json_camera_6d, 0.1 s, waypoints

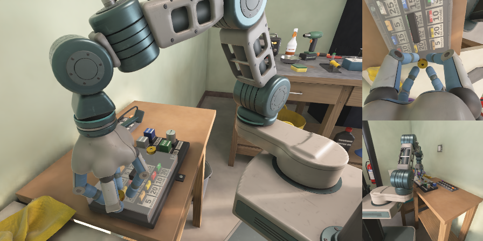R -130 149 383, 2 87 50, 30 47 -83, 31, tips 0 -25 157, 25 0 157, 0 25 158, -25 0 157. Base. Camera 387, -2 -87 -50
{"arm": {"position": [-0.130, 0.149, 0.383], "rotation": [0.955, -0.163, 0.248, 0.297, 0.471, -0.831], "gripper": 0.031, "thumb": [0.000, -0.025, 0.157], "index": [0.025, 0.000, 0.157], "middle": [0.000, 0.025, 0.158], "ring": [-0.025, 0.000, 0.157]}, "base": [0.000, 0.000, 0.000]}

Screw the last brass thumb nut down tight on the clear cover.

{"arm": {"position": [-0.131, 0.150, 0.382], "rotation": [0.486, -0.445, 0.753, 0.874, 0.228, -0.429], "gripper": 0.031, "thumb": [0.000, -0.024, 0.157], "index": [0.023, 0.000, 0.157], "middle": [0.000, 0.025, 0.157], "ring": [-0.024, 0.000, 0.157]}, "base": [0.001, 0.000, 0.001]}
